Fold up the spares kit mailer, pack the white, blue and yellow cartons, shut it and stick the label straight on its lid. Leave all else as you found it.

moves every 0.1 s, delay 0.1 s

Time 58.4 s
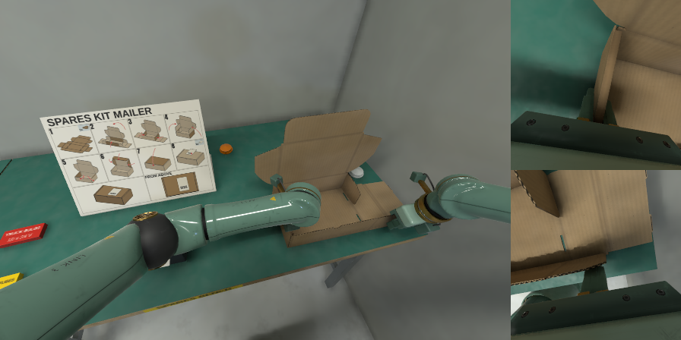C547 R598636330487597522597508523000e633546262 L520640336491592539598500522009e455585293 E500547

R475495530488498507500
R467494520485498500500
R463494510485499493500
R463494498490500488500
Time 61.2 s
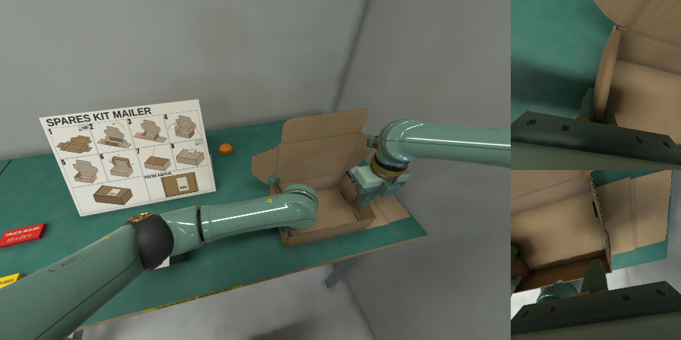C547 R573618334500600500598500521000e619536286 L517639336491591541597500522009e453586292 E500547

R499508501 L466500495500502501500e465503501
R505510506 L463500495500502501500e462501500
R508511509 L460500495e459501498
R508511509 L459500494500501501500
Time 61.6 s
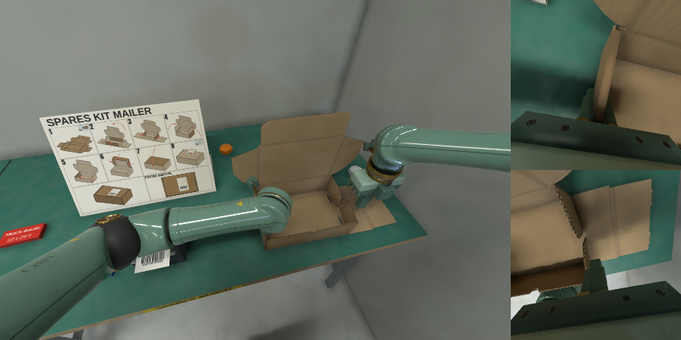C547 R573622336500600500598500521000e618538287 L503639334492591542598500519009e438587293 E500547

R508511508 L458500494500502501500
R508511508500499500500 L458500495500502501500
R508511509 L461500495500502501500
R508510509 L465500495
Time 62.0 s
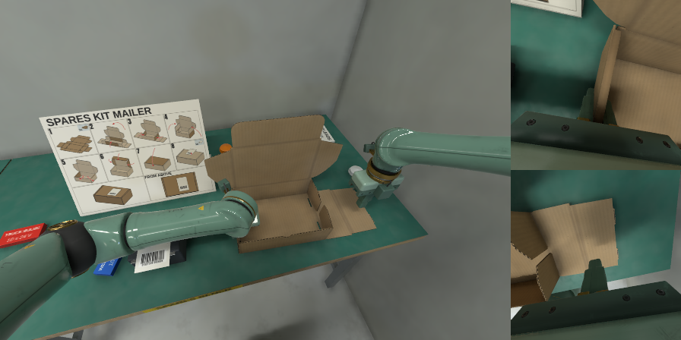C547 R577627340500600499598500522000e617541288 L485639332493591542599500516009e421587290 E500547

R508511509 L472500496500501501500
R508511508 L479501497e481494495
R505511505 L489503499
R502510502501499500500 L496505500
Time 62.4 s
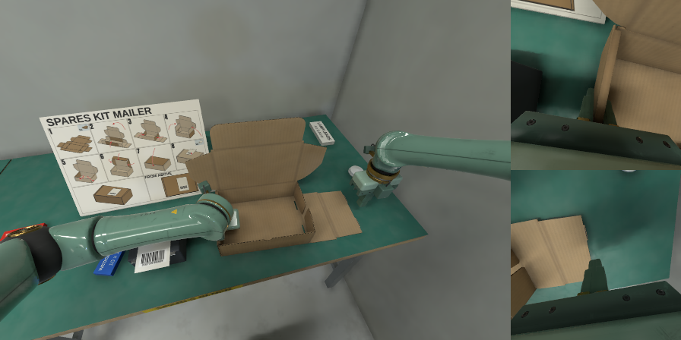C547 R580631343500600499598500522000e615544289 L475639330494591542599500515009e409585286 E500547

R500511500 L499507500
R500510500 L499508500502500501510
R500510500 L499509500503500501506
R500510499
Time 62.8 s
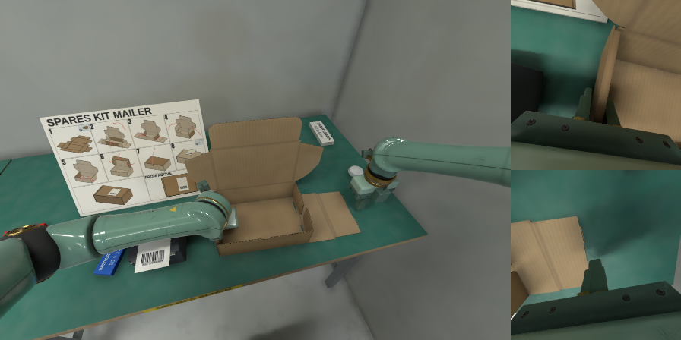C547 R580636344500600500597500523000e614547290 L474640330494591540599500515019e408585286 E500547

R500510500 L499509499502500501500
R499510501
L500509499
hold
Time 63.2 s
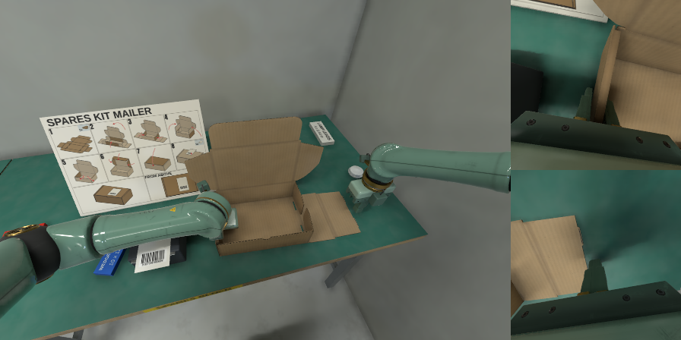C547 R580640344500600500597500523000e613549290 L474640330494592540599500515015e408585286 E500547

R500499500
R500500500 L499509499
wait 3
R499499500
hold
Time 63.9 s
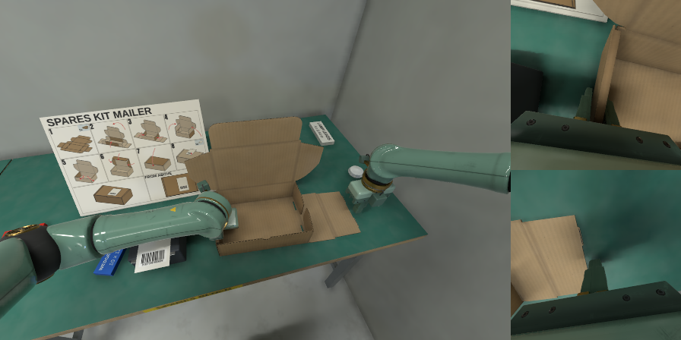C547 R580640344500600500597500523000e613549291 L474640330494592540599500515015e408585286 E500547

hold
hold
R501499505e496497504
R502499509
R502499508
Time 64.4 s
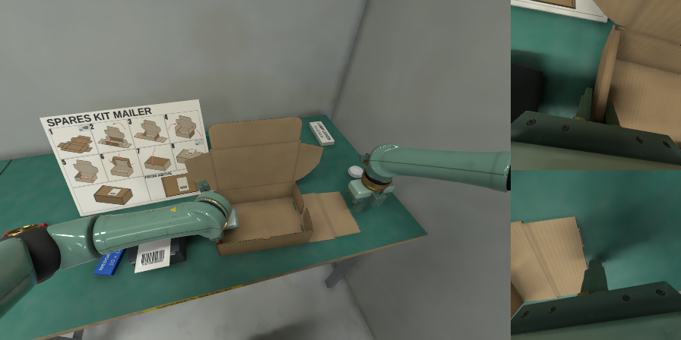C547 R580640345500600500597500523000e612549291 L474640331494592540599500515015e408585286 E500547

hold
hold
hold
R500501500
R500504500
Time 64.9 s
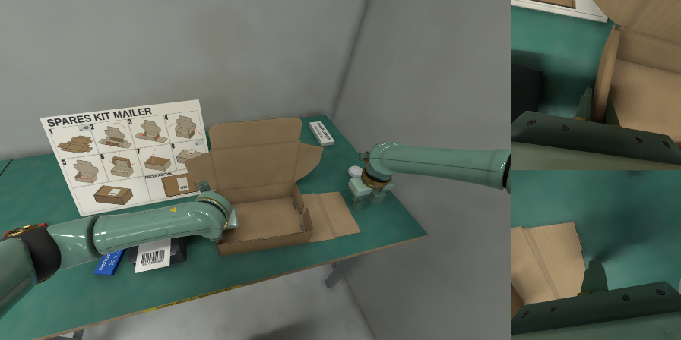C547 R580640346500600500597500523000e611549292 L474640331494592540599500515015e408585286 E500547

R499506500
R499507500
R498506500
R496504499
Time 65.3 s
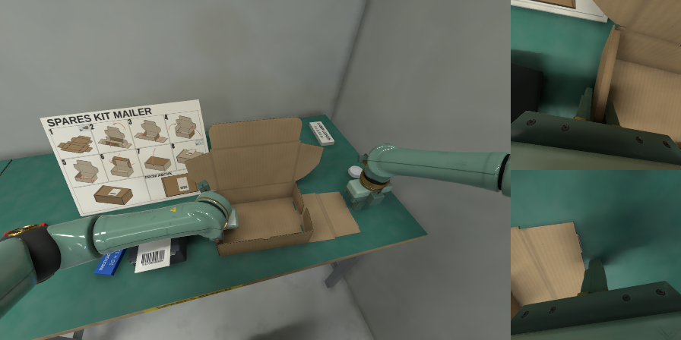C547 R580643346500600500597500523000e610550292 L474640331494592540599500515015e408585286 E500547

R492502499
R490502498
R491502499
R494501499
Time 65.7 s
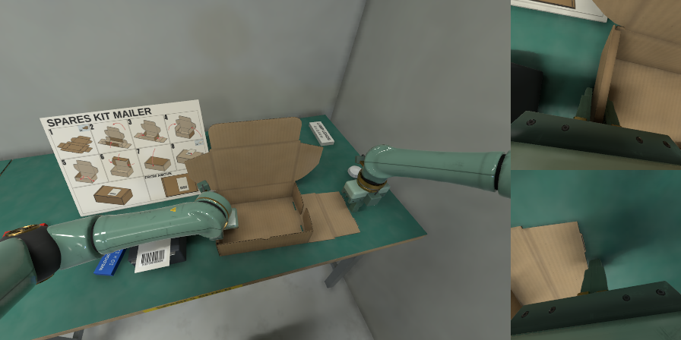C547 R578643346500600500597500523000e610551293 L474640331494592540599500515015e408585286 E500547

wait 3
R498501500
R497501500
R496501500
R495501499
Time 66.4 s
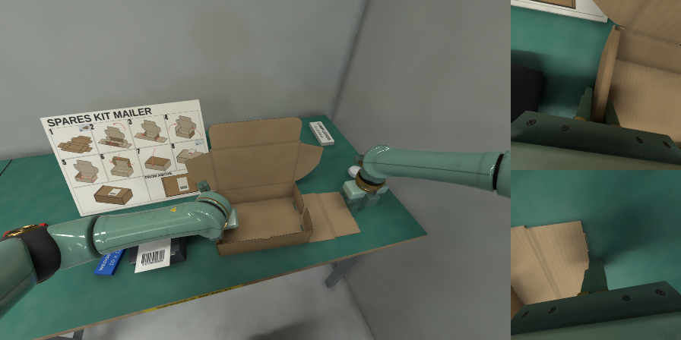C547 R577643346500600500597500523000e609551293 L474640331494592540599500515015e408585286 E500547

hold
R495501499
hold
hold
R495500499503499502500
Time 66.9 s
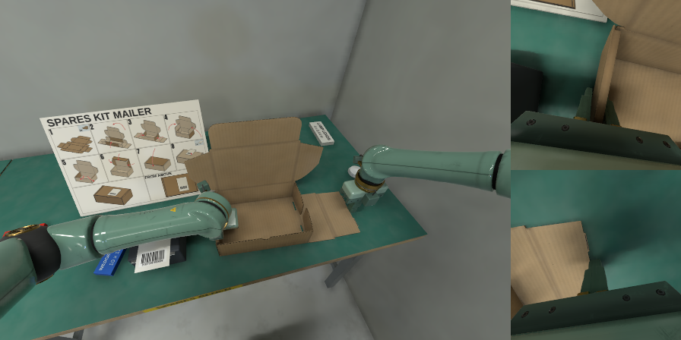C547 R577643346501600500597499522000e609550293 L474640331494592540599500515015e408585286 E500547

R496498500508498502500
R496497500513498503500
R496496499516500504500
R496496498516503504500
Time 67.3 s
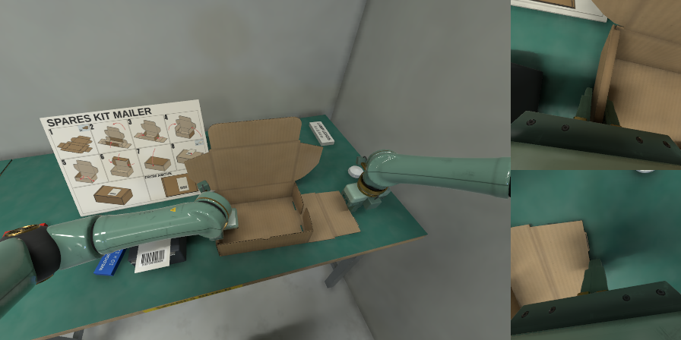C547 R577642346499599514597498524000e613550290 L474640330494592540599500514015e408585286 E500547

R495496498514507506500
R495496498506510509500
R495495498499510513500
R494495498495506517500
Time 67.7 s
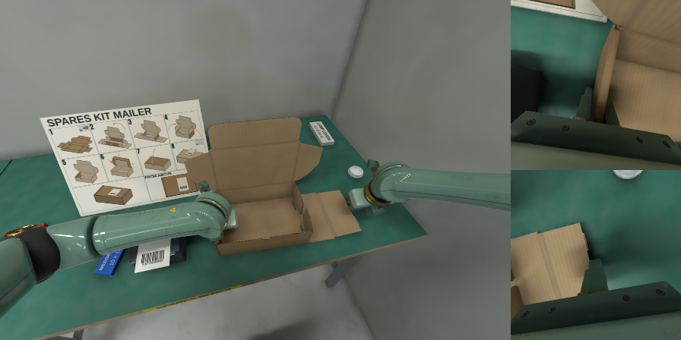C547 R577641345493596528599503512000e619550283 L474640331494591540599500514015e408585286 E500547

R494496499494502519500
R493496499495499520500
R492496499497498520500
R491496499500495519500
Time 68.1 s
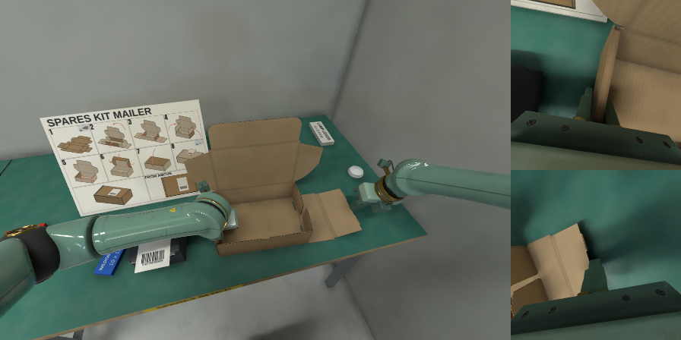C547 R576639345469593522595530509000e622551279 L474640330494591540599500514015e408585286 E500547

R488496499501492518500
R482493499502491518500
R475490499502492516500
R466486498503495509500
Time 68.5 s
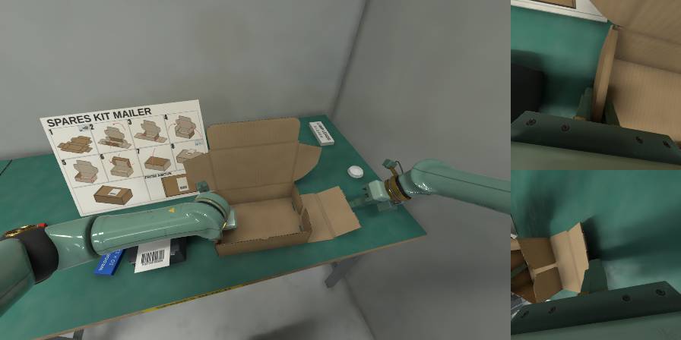C547 R572636345446582519584552518000e624556275 L474640330495591540599500514015e408585286 E500547

R464481499503499501500
R463476498502501494500e498479512
R462474499502501491500
R463474500503502489500
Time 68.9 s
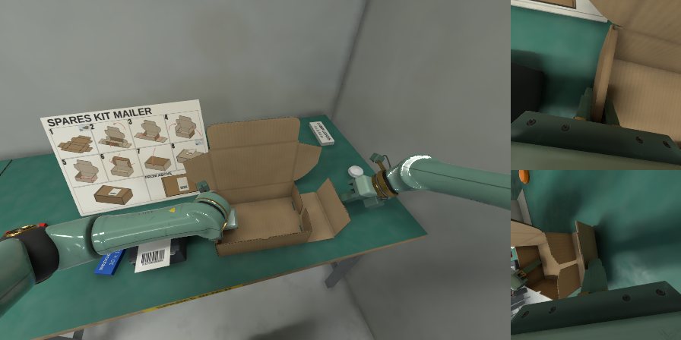C547 R558627344446582521584550521000e624553277 L474640330495591540599500514015e408585286 E500547

R465475499505503487500
R467477500507503485500
R468479500508504484500
R470483500508504483500
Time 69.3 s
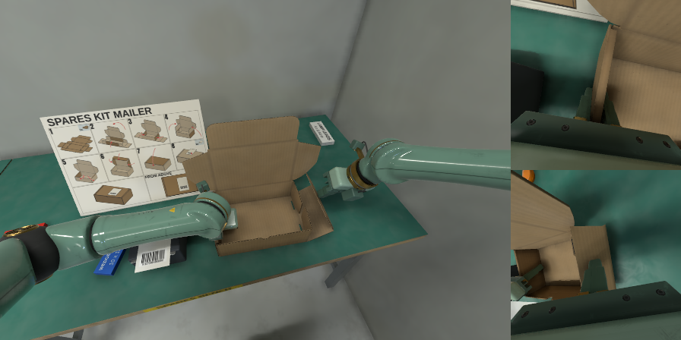C547 R545618343464589529593531521000e619543286 L474640330494591540599500514015e408585286 E500547

R473486499508504483540
R481492499506503487540 L501507501
R490497500504502492540 L501505501
R496501501502502494540 L501503502
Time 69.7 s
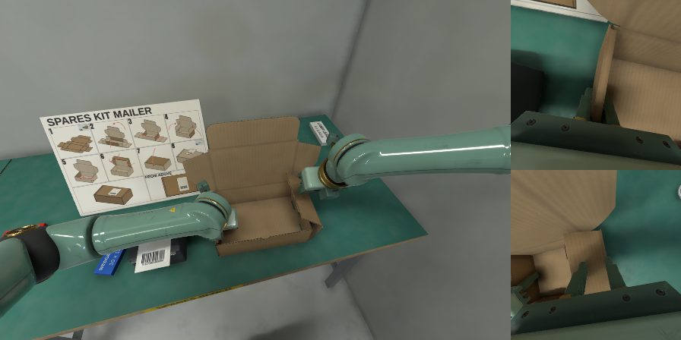C547 R536613342484591539598509518042e608538296 L475640330494591540599500514015e409585286 E500547

R496504500502502495540 L502501502
R496513500501501495539 L502500502
R497524499500501496500 L502500502
R498531500
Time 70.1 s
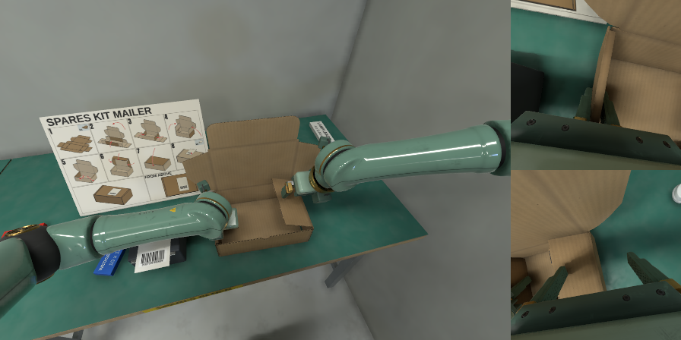C547 R534617342492591541599502516110e603538299 L475639330494591541599500515016e409585286 E500547

R500534499500500499500
R501532499e493518502 L501501500
R501529499500499500460e494515501
R500524499500500500460
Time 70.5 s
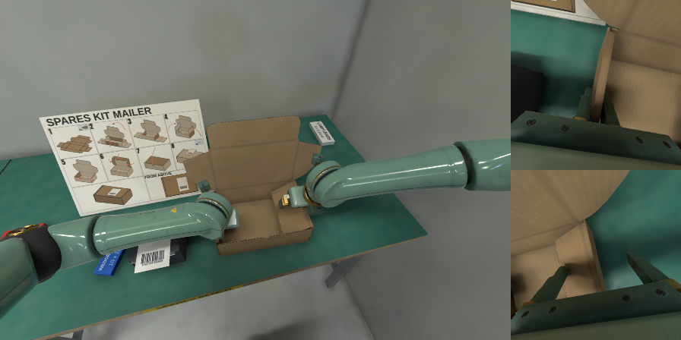C547 R534630342493591541599500515110e599546301 L475639331493591542599500515015e409585286 E500547

R501521499500500499460
R501516500500500499485
R501511500
R501506500
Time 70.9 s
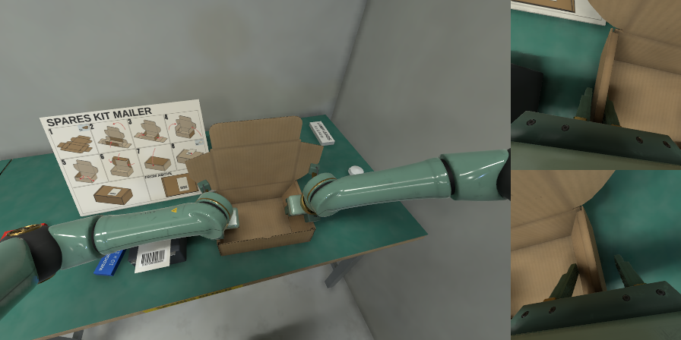C547 R534638342493591541599500516066e597551301 L475640331494591542599500515015e409585286 E500547

R501503500
hold
R500501500
R500501500500500500460
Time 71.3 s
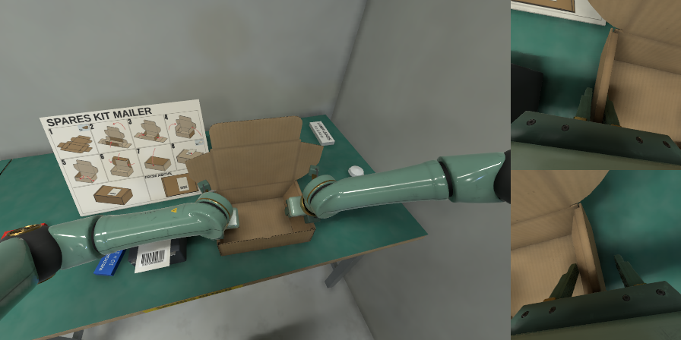C547 R534639342493591541599500516066e597552301 L475640331493591542599500515015e409585286 E500547

R500500500500500500460
R500500500500500500460
R501500500501500500465
R502500500
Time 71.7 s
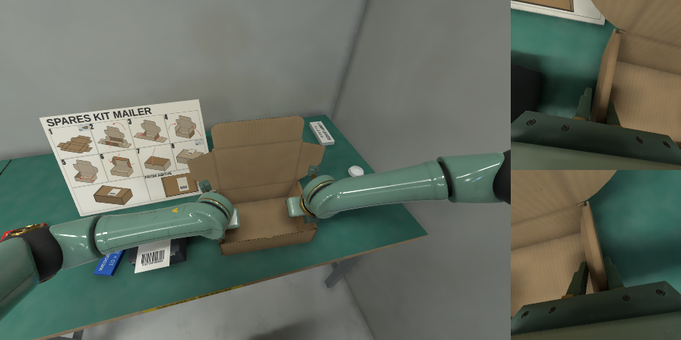C547 R533639342492591541599501516027e597552301 L475639331494591542599500515016e409585286 E500547

hold
hold
hold
hold
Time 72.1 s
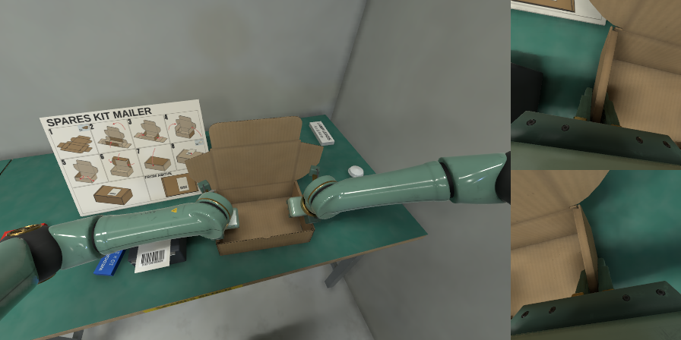C547 R534639342493591542599500516009e597552301 L475639331493591542599500515015e409585286 E500547

R499501500
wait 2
R500505500
R500509501
R502512501
R503514501
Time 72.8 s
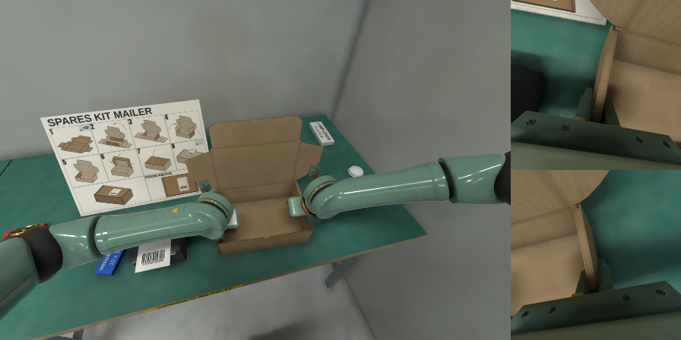C547 R534639343493590542599500516009e597553301 L475640331493591542599501515015e409585287 E500547

hold
R504513501 L500501501
hold
R504513501499500500510
R504513501499500500506
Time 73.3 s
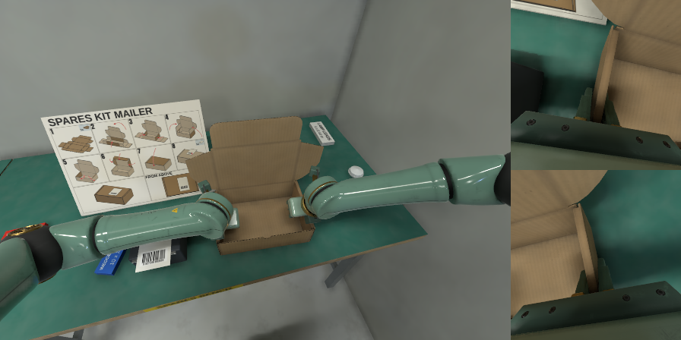C547 R535639343493590542599500516009e598553301 L475640331493591542599500515015e410585287 E500547

R505512502
hold
R506512503502500500500
hold
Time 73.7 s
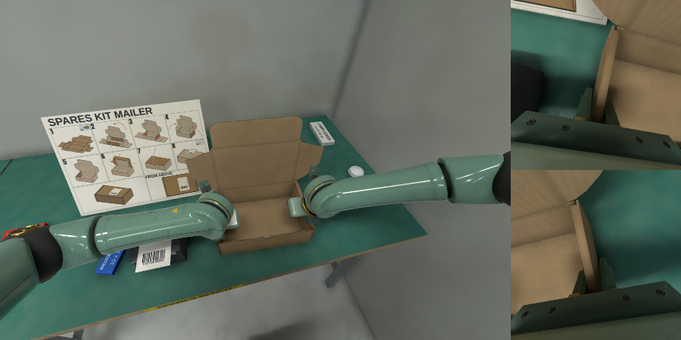C547 R535640342493592540599500516015e597553301 L475640331493591542599500515015e410585287 E500547

hold
hold
hold
hold
R503506504503500501529 L501499503500500500529
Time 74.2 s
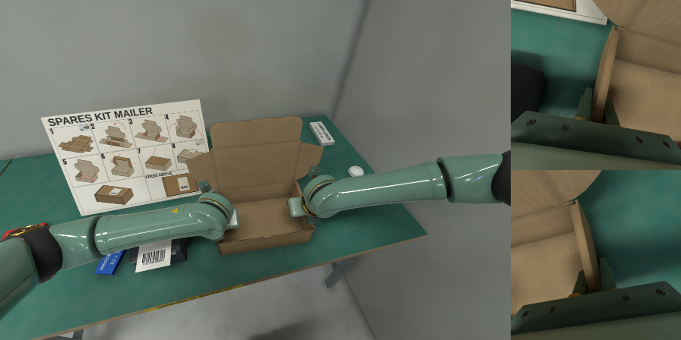C547 R535640342494592539599500515015e597553301 L475640331493591542599500515015e410585287 E500547

R501501503 L501497505
R498496503 L501495506
R496488503 L500493505
R497472499e504482501 L500483502
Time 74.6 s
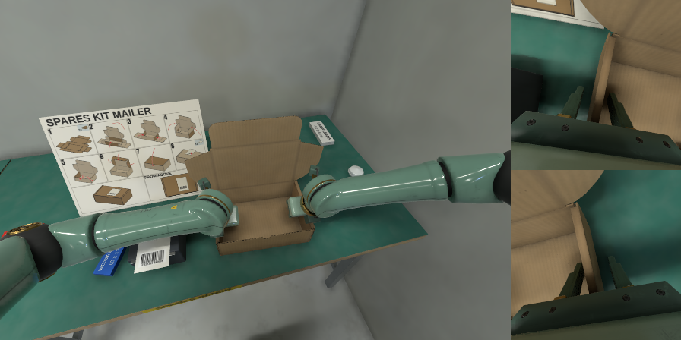C547 R534639342494591540599500515044e597553300 L475638332493591541599501515044e409584287 E500547

R499458495499499500500 L500471498
R502454491492500499500 L501463494496500499500
R505457490485500498500 L501462491490500499500
R516462494485501498500 L498461491487499498500
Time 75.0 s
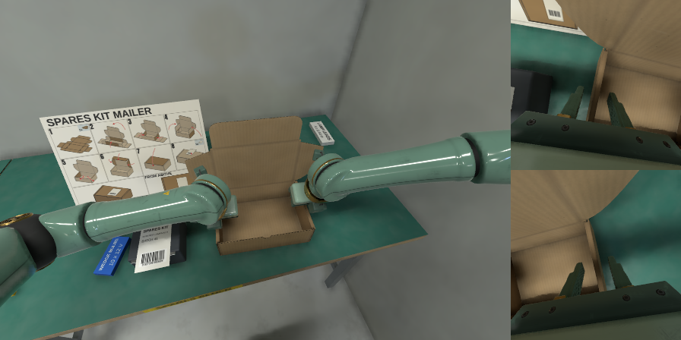C547 R534623340494594535599500515044e599542301 L475626331494592538599500515044e408581289 E500547

R529466499488502498500 L494462492487499498500
R540470504491503499500 L484463497491499499500
R545473507493503499500 L475463502
R548474508494503499500 L469463505
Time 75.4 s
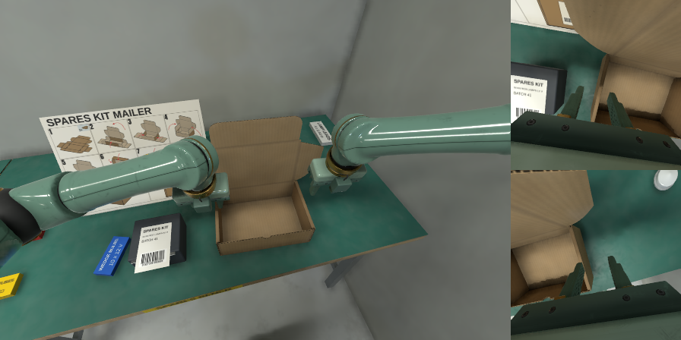C547 R547609340497598520599501513044e606531296 L470610329496597525599500516044e405570294 E500547

R548474509495503499500 L468463505
R548474508495503500500 L468463505
R549474508494504500500 L468463505
R549474509494504499500 L468463506
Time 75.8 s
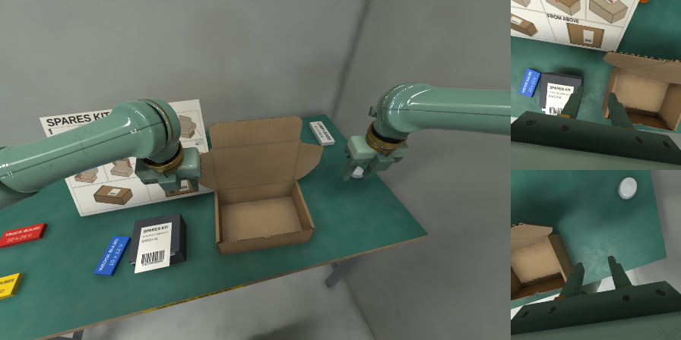C547 R567599343498599513600501509044e616527287 L457595331496597525599500516044e394558292 E500547

R548474509495503499500 L468462506
R548475508495503499500 L468463506e482479488
R548474508495503499500 L468463505e483481487
R548474509495504499500 L468463505e486480488
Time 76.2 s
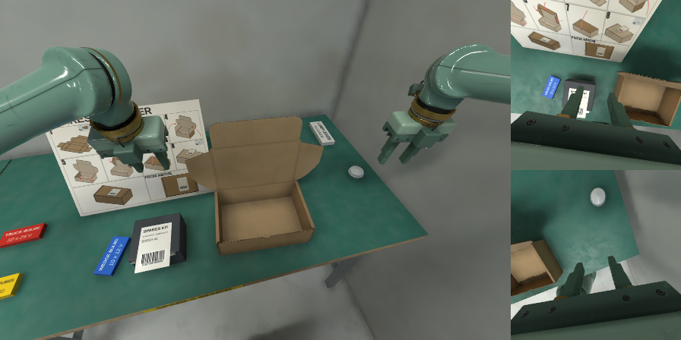C547 R587588347499600505600501504044e621525281 L444579333496597524599500516044e385548287 E500547

R545476508495503499500 L470465505
R528485505497502499500 L481478503
R511494502 L493492501
R501499500
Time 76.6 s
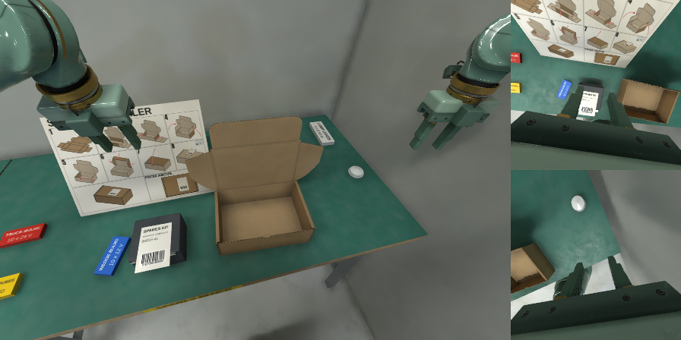C547 R602580350499600500600501500044e621523280 L434568335496597524599500516044e380541283 E500547

hold
B500500501
B501497508
B503493521
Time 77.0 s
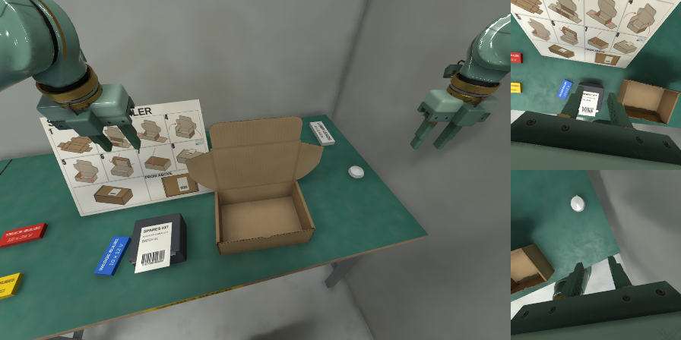C547 R602580350500600500600500500044e622522280 L434568335496597524599501516044e380540283 E500547

B505487536
B507482549
B508479561
B510476569
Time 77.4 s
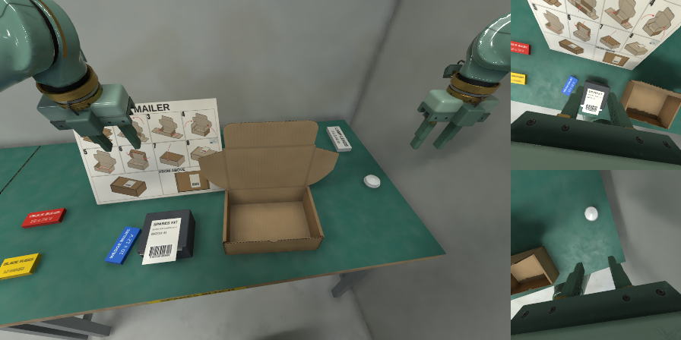C547 R602580350500600500600500500044e622522277 L434568335496597524599501516044e381540285 E500547

B511474574
B511474575
B510475572
B509476567
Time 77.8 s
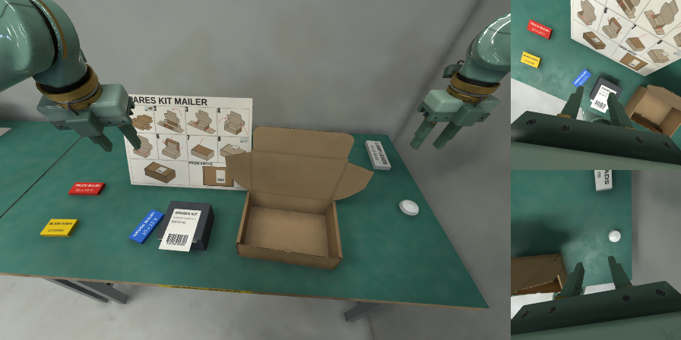C547 R602580350500600500600500500044e621522277 L434568335496597524599501516044e381540285 E500547

B508480558
B507484546
B505489532
B502494517
